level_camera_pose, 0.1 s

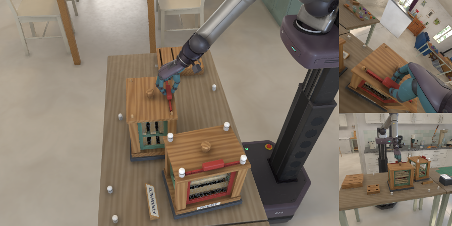R -4 819 918, -1 100 0, -99 -1 -13, 15, tips 15 31 124, 24 62 125, 6 61 125, -10 43 56, -22 42 51. Base. Camera 1915, 0 72 70, 100 0 0
R499705480499600500401499487015t500500500i500500500m500500500r500500500l500500500 B500500500

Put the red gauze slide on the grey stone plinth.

R499704480499600500401499487018t500498500i500502500m500502500r500500501
